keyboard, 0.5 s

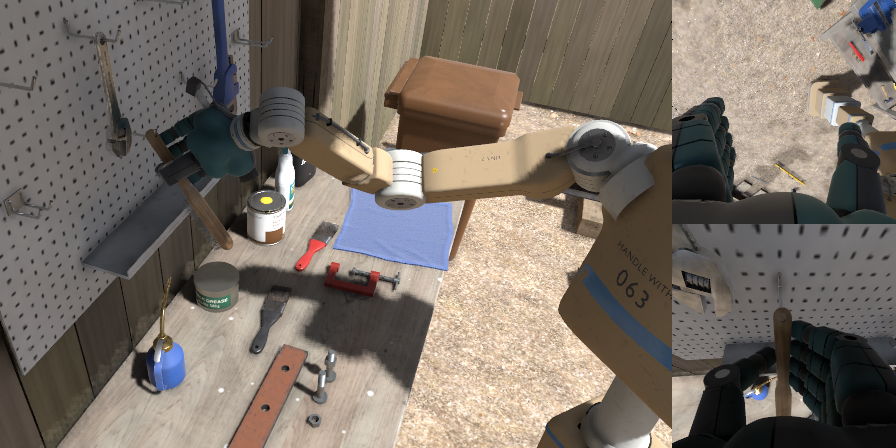R -244 610 937, -74 58 35, 40 -4 92, 15, tips 0 -23 180, 43 17 183, 14 17 183, -14 17 183, -43 17 183. L 581 396 -8, 0 100 0, -45 0 89, 156, tips 0 97 180, 43 -93 183, 14 -93 183, -14 -93 183, -43 -93 183. Camera 1110, 5 61 79, 100 -8 0

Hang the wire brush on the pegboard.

R> a12 f9 w5 i3 j12 x15
